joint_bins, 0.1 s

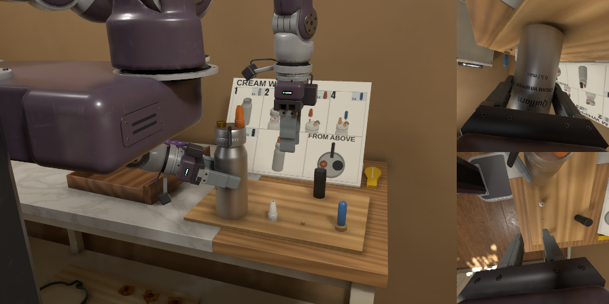R joints 20 19 41 107 4 12 64, 347 -290 214, 1 1 -100, 100 4 1, 40. L joints -34 83 17 95 -24 -84 -6, 390 -147 108, 47 -81 -34, 86 50 0, 76. Torso joints 872. Base. Camera -363 -435 447, 88 34 -33, 35 -94 -2

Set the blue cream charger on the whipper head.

136 142 126 114 126 131 89 116 128 128 128 128 128 128 128 178 128 128 128 128
